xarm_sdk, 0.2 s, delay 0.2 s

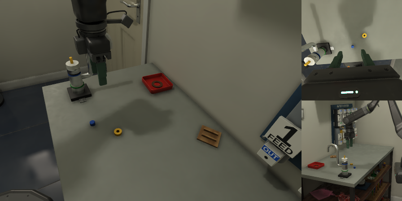R 549 -132 192, 0 1 -100, -29 -96 -1, 56. Base. Camera 324 -521 481, 58 48 -66, 68 -73 7
arm.set_servo_cartesian([548.5, -132.1, 192.5, -179.6, 0.0, -17.0])
arm.set_gripper_position(434)
base.move(0.0, 0.0, 0.0)

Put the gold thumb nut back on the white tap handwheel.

arm.set_servo_cartesian([544.6, -201.3, 124.5, -179.9, -0.1, -17.1])
base.move(0.0, 0.1, 0.0)
